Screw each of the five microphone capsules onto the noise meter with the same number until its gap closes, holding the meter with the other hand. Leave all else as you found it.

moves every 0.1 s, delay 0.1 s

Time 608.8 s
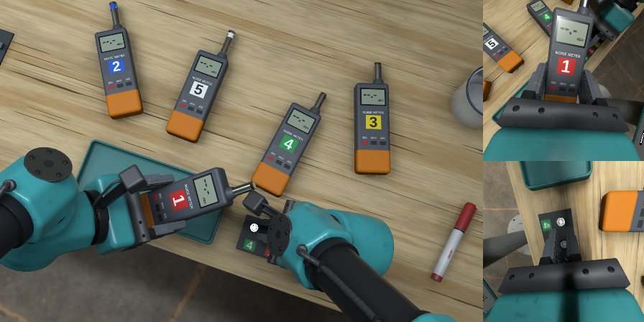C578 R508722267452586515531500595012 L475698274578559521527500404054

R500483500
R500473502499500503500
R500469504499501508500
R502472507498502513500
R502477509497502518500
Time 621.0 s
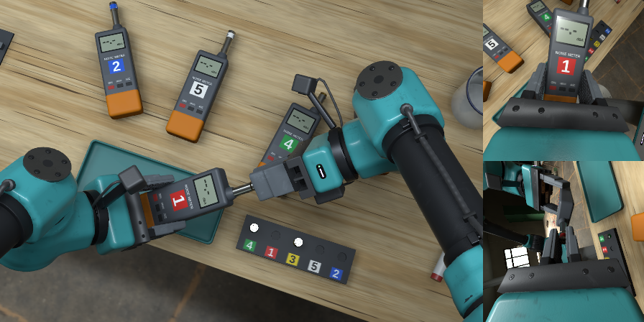C578 R503684279412540474525585546012 L475698274578559521526500404054

R500500500454521487500
R499500500454521487500
R499501500454521487500
R500500500454521487500
R500500500453522486500
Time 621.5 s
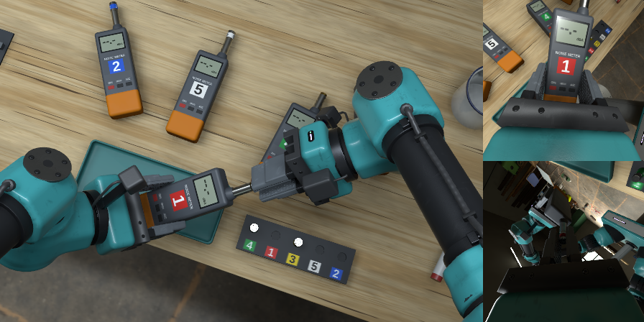C578 R503684279412539474547569445012 L475698274578559521526500404054

R500500500453522486500
R500500500453521487500
R500500500453522487500
R500500500453522487500
R500500500454521487500
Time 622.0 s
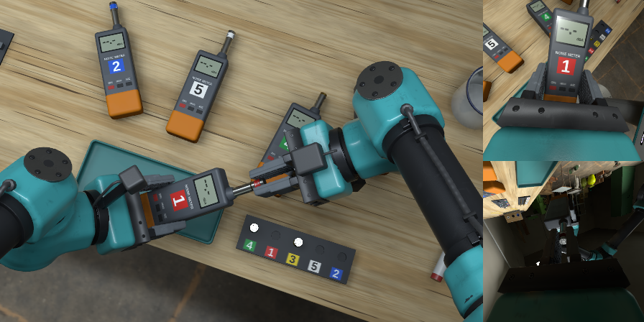C578 R503684279412540475522487403012 L475698274578559521526500404054

R500501500452522487500
R500500500453522487500
R500500500453521486500
R500500500454521487500
R500500500454522487500
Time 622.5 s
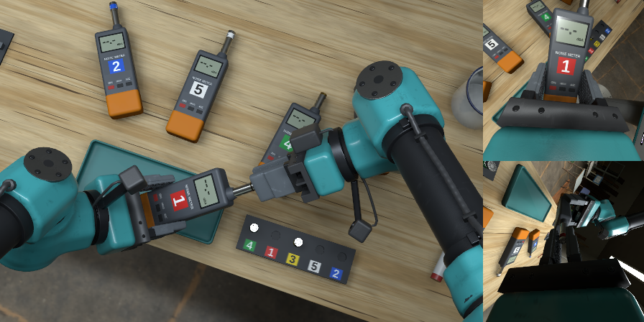C578 R503684279412540474477417450012 L475698274578559521526500404054

R500500500453522487500
R500500500465516490500
R500500500484507495500
hold
hold
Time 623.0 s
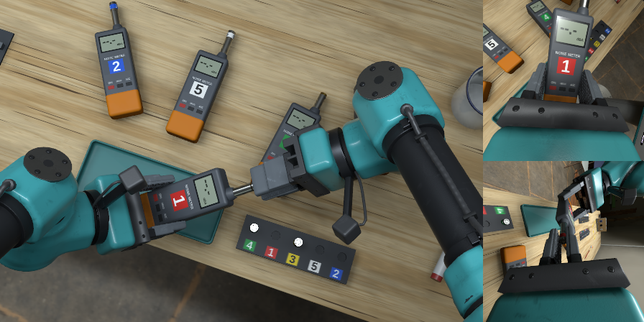C578 R503684279412540475456411511012 L475698274578559521526500404054

R500500500501500500510
R500500500501500500507
hold
hold
R500500500504498501500
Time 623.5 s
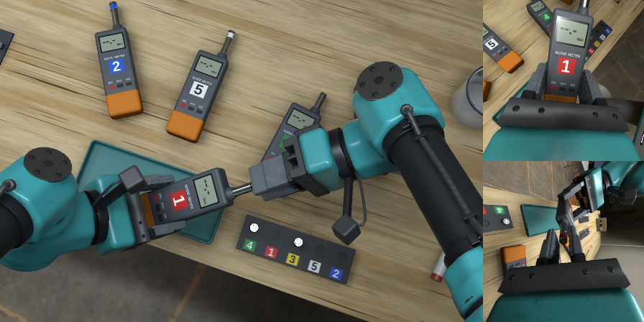C578 R503684279412540475456411511019 L475698274578559521526500404054

R500500500521490506500
R500500500538482510500
R500500500545479512500
R500500500547479513500
R500501500547479513500
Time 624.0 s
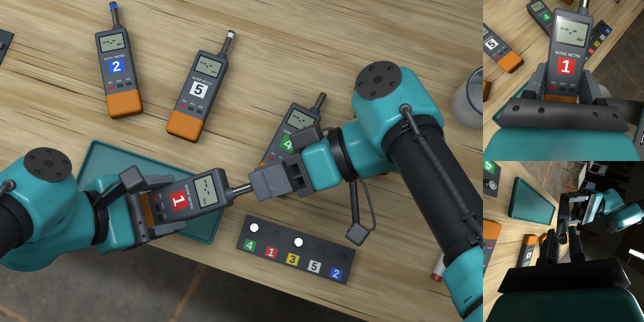C578 R503684279412540475476416451019 L475698274578559521526500404054

R500500500546479513500
R500500500547478513500
R500500500547478513500
R500500500546478513500
R500500500547478513500
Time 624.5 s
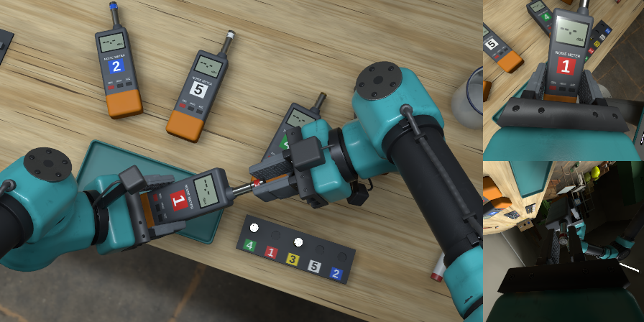C578 R503684279412540475517476404019 L475698274578559521526500404054

R500500500547479513500
R500500500546479513500
R500500500547478513500
R500500500546479513500
R500500500546479513500
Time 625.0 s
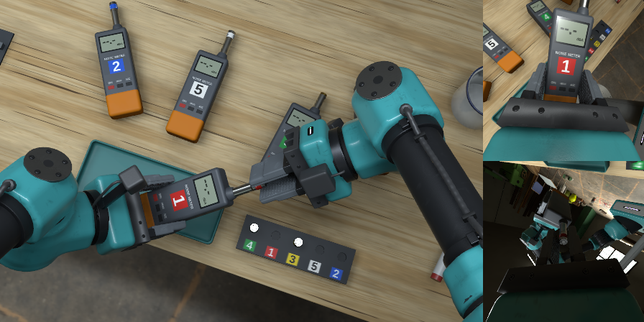C578 R503684279412540475547568444019 L475698274578559521526500404054

R500500500547479513500
R500500500547478513500
R500500500547478513500
R500500500547479513500
R500500500547479513500
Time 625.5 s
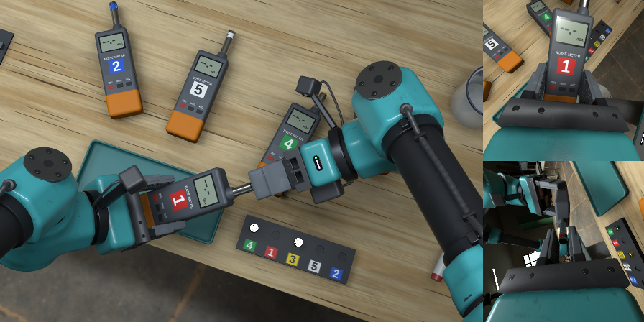C578 R503684279412540474533591526019 L475698274578559521526500404054

R500500500546479512500
R500500500546479512500
R500499500546479513500
R500500500546478513500
R500500500546479513500
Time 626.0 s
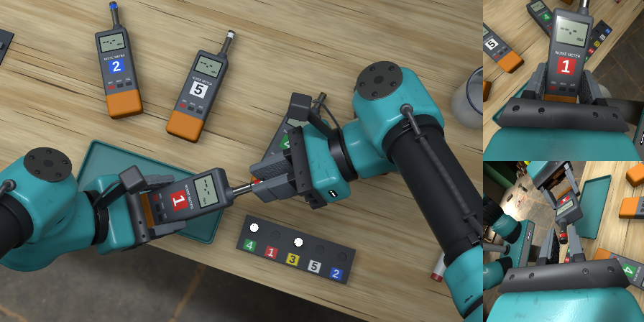C578 R503684279412540475486528595019 L475698274578559521526500404054

R500500500547479513500
R500500500548479513500
R500500500548478513500
R500500500547478513500
R500500500532485509500
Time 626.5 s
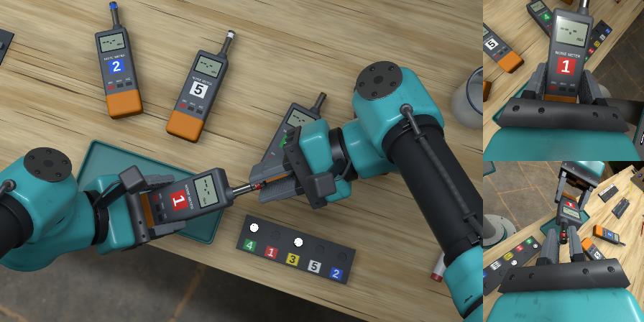C578 R503684279412540475454442567019 L475698274578559521526500404054

R500500500514494504500
hold
R500500500500500500489
hold
hold
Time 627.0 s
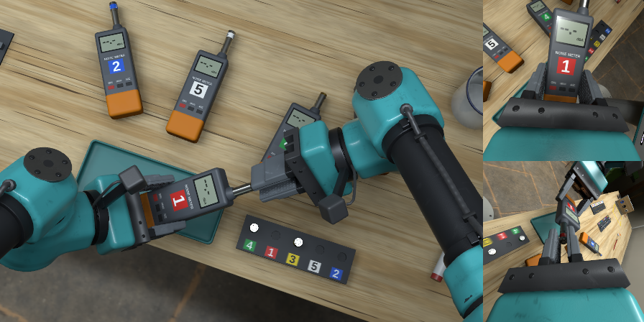C578 R503684279412540475453427549013 L475698274578559521526500404054

hold
hold
R500500500486507496500
R500500500467515491500
R500500500456520488500
R500500500453521487500
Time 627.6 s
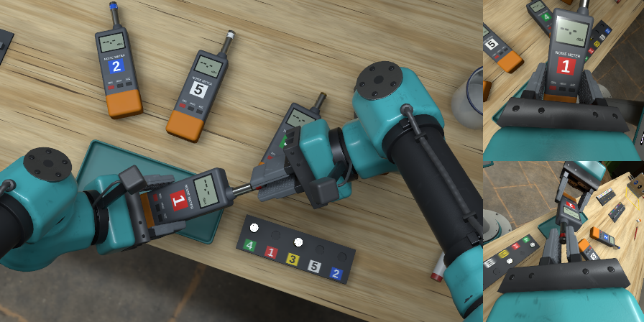C578 R503684279412540475456451575012 L475698274578559521526500404054

R500500500453522486500
R500500500454521487500
R500500500453522487500
R500500500454521487500
R500500500453521487500
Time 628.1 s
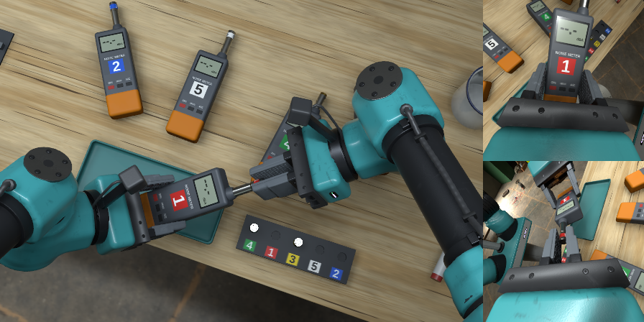C578 R503684279412540475487530594012 L475698274578559521526500404054

R500500500453522487500
R500500500454521487500
R500500500452522487500
R500500500453522487500
R500500500454521487500
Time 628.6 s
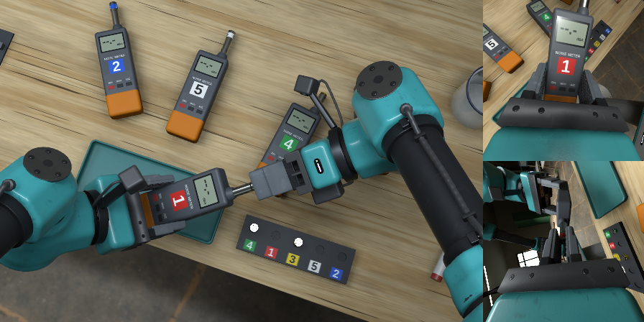C578 R503684279412540474531589533012 L475698274578559521526500404054

R500500500453521487500
R500500500454521487500
R500500500453522486500
R500500500454521487500
R500500500453522487500
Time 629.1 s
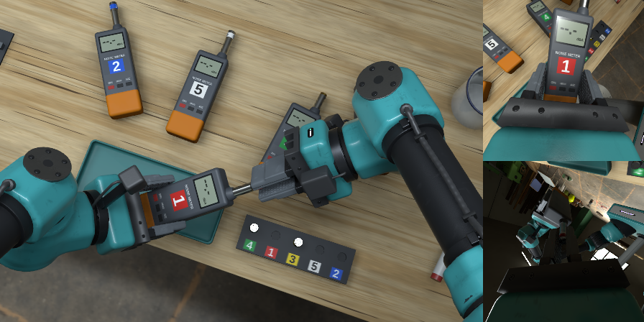C578 R503684279412540475546560434012 L475698274578559521526500404054

R500500500453521487500
R500500500453521487500
R500500500454521487500
R500500500454521486500
R500500500454521486500
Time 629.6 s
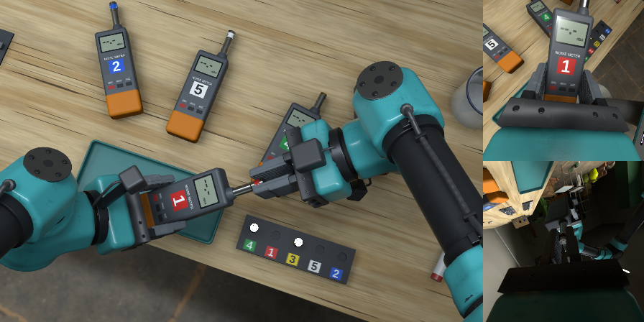C578 R503684279412540475516474405012 L475698274578559521526500404054

R500500500453522487500
R500500500453522487500
R500500500453522487500
R500500500453522487500
R500500500453521487500
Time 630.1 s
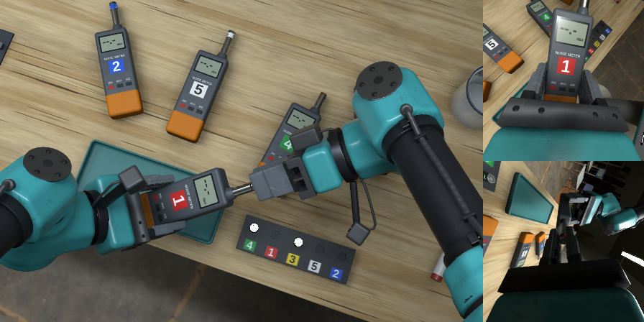C578 R503684279412540475471412462012 L475698274578559521526500404054

R500500500461518489500
R500500500479510494500
hold
hold
hold
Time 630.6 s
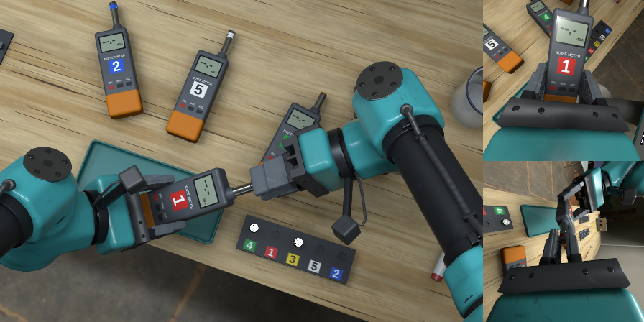C578 R503684279412539475457410511012 L475698274578559521526500404054

R500500500500500499510
R500500500500500499507
hold
hold
R500500500508496502500
R500500500525488507500
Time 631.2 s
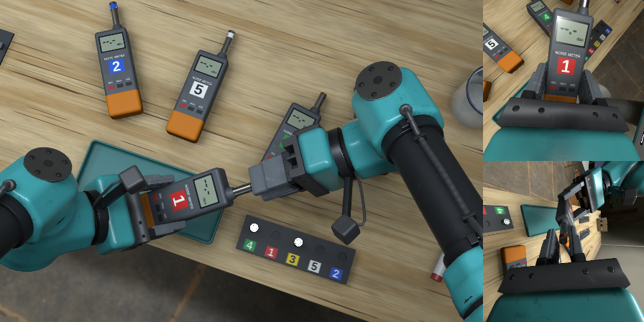C578 R503684279412540475456411511019 L475698274578559521526500404054

R500500500540482511500
R500500500546479513500
R500500500547478513500
R500501500546479513500
R500500500547478514500
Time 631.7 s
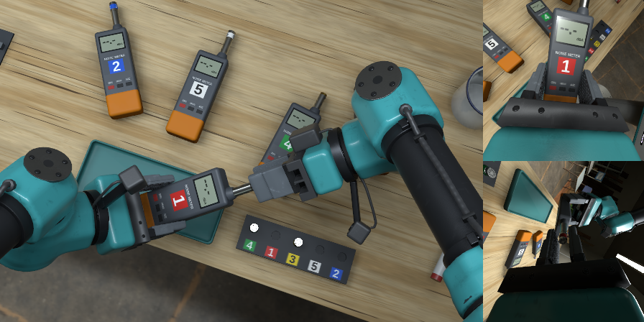C578 R503684279412540475481422440019 L475698274578559521526500404054

R500500500546479513500
R500500500547479513500
R500500500547479513500
R500500500547478513500
R500500500547478513500
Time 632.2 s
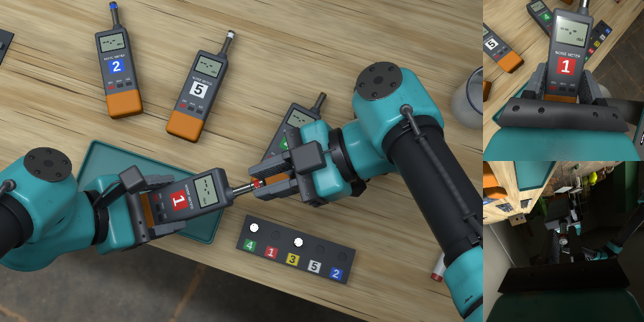C578 R503684279412540475527498404019 L475698274578559521526500404054

R500500500547478513500
R500500500546479513500
R500500500546479513500
R500500500546479513500
R500500500547478513500
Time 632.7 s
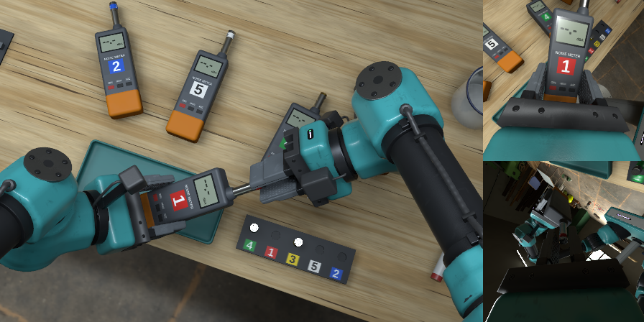C578 R503684279412540475547570447019 L475698274578559521526500404054

R500500500546479513500
R500500500547479513500
R500500500547479513500
R500499500547479513500
R500500500547479513500
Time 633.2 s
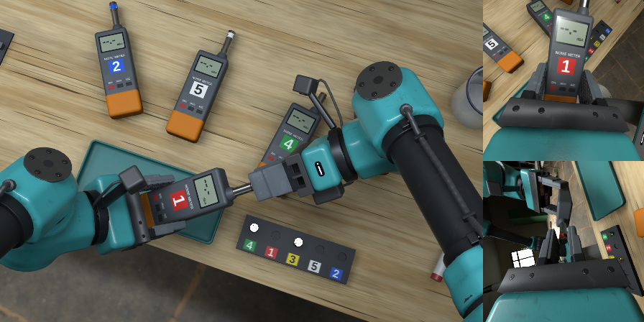C578 R503684279412540475524585548019 L475698274578559521526500404054

R500500500546479512500
R500500500546479512500
R500500500546479513500
R500500500546479513500
R500500500547478513500
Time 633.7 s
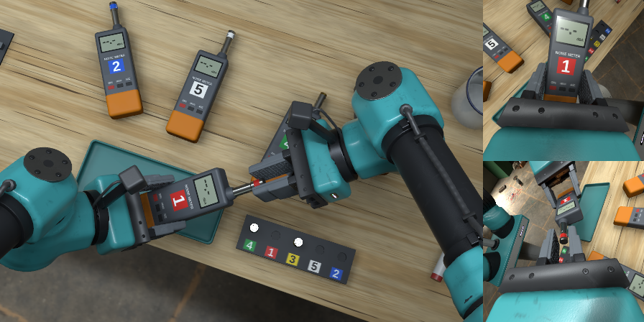C578 R503684279412540475480516597019 L475698274578559521526500404054

R500500500546479512500
R500500500547479513500
R500500500545480513500
R500500500529486508500
R500500500511495503500
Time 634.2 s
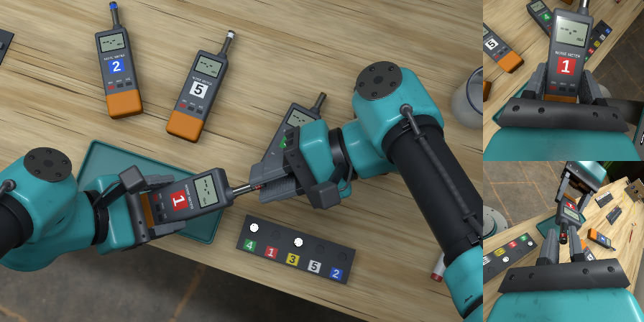C578 R503684279412540475453433558019 L475698274578559521526500404054

hold
R501500500500500500489
hold
hold
hold
